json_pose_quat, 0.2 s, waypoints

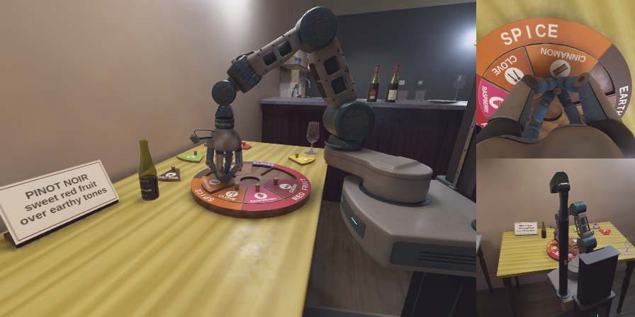R 523 -90 55, 3 -1 -100, -12 -99 0, 7, tips 0 -11 157, 14 0 157, 0 15 158, -12 0 157. Base. Camera 374 599 342, 14 -94 -31, -99 -15 0
{"arm": {"position": [0.523, -0.090, 0.055], "rotation": [0.003, 0.998, -0.061, 0.014], "gripper": 0.007, "thumb": [0.000, -0.011, 0.157], "index": [0.014, 0.000, 0.157], "middle": [0.000, 0.015, 0.158], "ring": [-0.012, 0.000, 0.157]}, "base": [0.000, 0.000, 0.000]}

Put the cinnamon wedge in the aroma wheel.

{"arm": {"position": [0.523, -0.090, 0.049], "gripper": 0.000, "thumb": [0.000, 0.004, 0.150], "index": [-0.007, 0.001, 0.145], "middle": [0.002, -0.008, 0.145], "ring": [0.006, 0.001, 0.146]}}
